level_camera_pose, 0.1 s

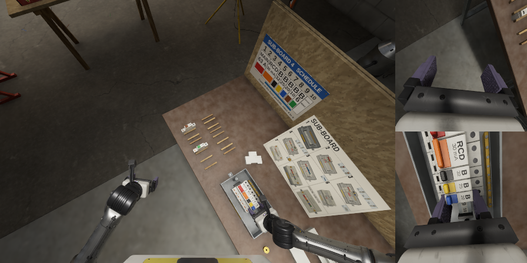R 279 830 -80, -21 91 36, 87 0 50, 45. L -233 717 48, 6 90 42, 99 0 -13, 94. Base. Head 0 69. Camera 892, 0 93 36, 100 0 0
R570708230479591536587500550045 L442679262506590542599500487094 B500500500 E500500

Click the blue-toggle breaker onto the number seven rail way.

R570708230479591536587500550056
